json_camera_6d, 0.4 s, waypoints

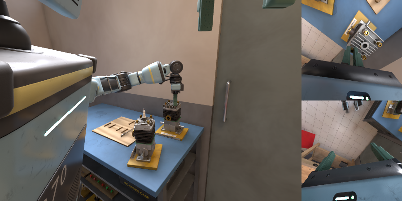R 94 -104 172, 4 95 30, -14 -29 95, 110. L 144 16 861, 4 95 30, 10 -30 95, 9. Base. Camera 489, -4 -95 -30
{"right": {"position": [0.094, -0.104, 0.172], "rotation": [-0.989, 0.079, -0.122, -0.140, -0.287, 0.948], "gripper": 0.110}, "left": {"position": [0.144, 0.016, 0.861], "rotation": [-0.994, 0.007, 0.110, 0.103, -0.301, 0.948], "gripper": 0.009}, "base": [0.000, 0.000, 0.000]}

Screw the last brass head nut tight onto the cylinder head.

{"right": {"position": [0.094, -0.104, 0.172], "rotation": [-0.989, 0.081, -0.121, -0.140, -0.288, 0.947], "gripper": 0.110}, "left": {"position": [0.143, 0.015, 0.861], "rotation": [-0.606, -0.216, 0.766, 0.795, -0.207, 0.570], "gripper": 0.000}, "base": [0.000, 0.000, 0.000]}
